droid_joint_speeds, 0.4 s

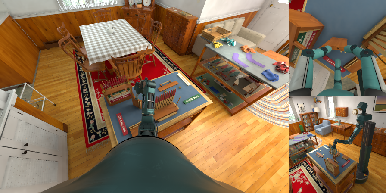R joints 3 28 88 31 -75 147, 606 52 1056, 12 15 -98, -81 -55 -18, 41, tips 0 -28 153, 25 14 152, -25 14 152. Torso joints 840. Base. Camera 104 1 1726, 59 1 -81, 1 -100 0

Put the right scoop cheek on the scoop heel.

[0.05, 0.04, -0.40, 0.21, 0.23, -0.01, 0.73, 0.000, 0.000, 0.000, 0.000, 0.000, 0.000, 0.000, 0.000, 0.000, 0.000, 0.000, 0.000, 0.000]
